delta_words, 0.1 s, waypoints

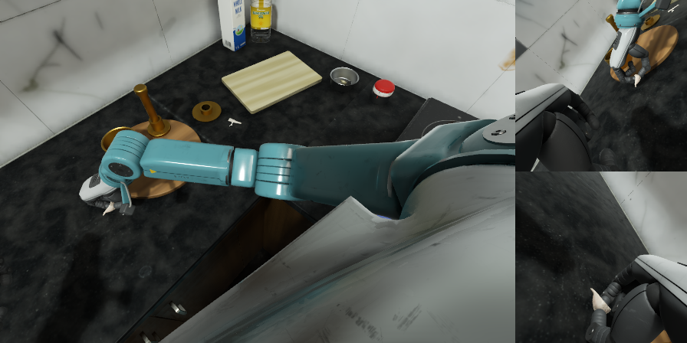R -342 558 257, -3 100 1, -100 -3 0, 0, tips 17 38 106, 19 50 107, 7 43 69. L -412 463 52, -4 98 17, 18 18 -97, 18, tips 17 -24 106, 17 -70 108, 6 -44 74. Base. Head -37 57. Camera 584, 0 84 54, 100 0 0

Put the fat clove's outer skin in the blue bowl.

R left 1 up 1 open 1t500502499i500498499m500500500 L right 0 open 1t500501500i500501500m500500500 B500500500 E498499
